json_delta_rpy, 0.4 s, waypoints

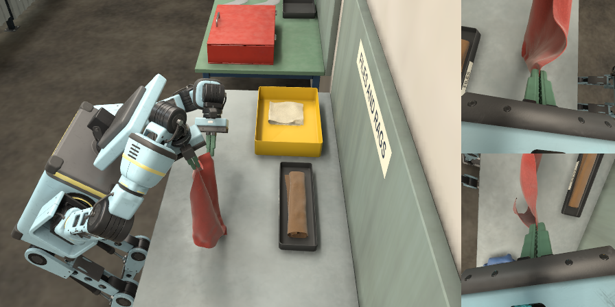R 488 -179 391, 22 21 -95, 85 44 29, 2. L 497 43 242, -1 -68 -74, -100 6 -5, 2. Base. Camera 704 -1144 1276, -9 75 -65, 100 9 -3

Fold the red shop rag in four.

{"right": {"position": {"x": -13.6, "y": 6.5, "z": -12.3}, "rotation": {"roll": 7.7, "pitch": 5.0, "yaw": -7.2}, "grip": 0.01}, "left": {"position": {"x": -15.6, "y": 30.7, "z": 26.9}, "rotation": {"roll": 2.6, "pitch": -1.4, "yaw": 2.8}, "grip": 0.00}, "base": {"forward": 0.0, "left": -0.1, "turn_left": 0.0}}
